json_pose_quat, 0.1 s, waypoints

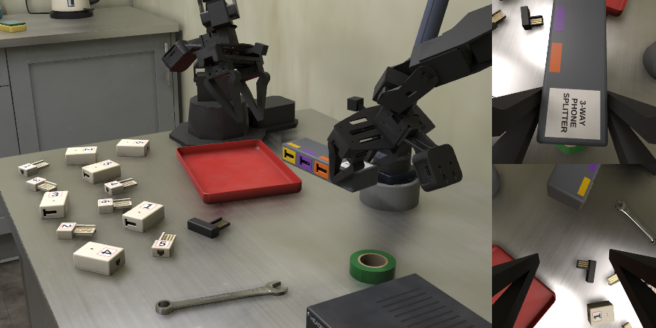R 241 -73 1026, -1 44 -90, 85 48 22, 66. L 197 116 980, 3 -55 -84, -100 -5 0, 47. Camera 765 736 1312, -51 -79 -36, -84 54 -1
{"right": {"position": [0.241, -0.073, 1.026], "rotation": [0.112, -0.474, -0.852, -0.194], "gripper": 0.066}, "left": {"position": [0.197, 0.116, 0.980], "rotation": [0.195, 0.696, -0.659, 0.209], "gripper": 0.047}}

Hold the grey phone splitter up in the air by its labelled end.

{"right": {"position": [0.253, -0.089, 1.021], "rotation": [0.071, -0.397, -0.897, -0.183]}, "left": {"position": [0.197, 0.094, 0.976], "rotation": [0.189, 0.700, -0.657, 0.206], "gripper": 0.043}}
